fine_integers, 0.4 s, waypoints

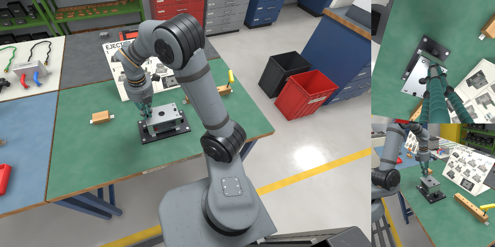R 520 162 126, 0 1 -100, 27 96 1, 12. Base. Camera 9 146 748, 54 -18 -82, -31 -95 0
51997,16163,12633,4282,31103,166,1230,0,0,0

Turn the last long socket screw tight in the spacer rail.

51966,16141,12612,7380,30503,163,0,4,-34,-7
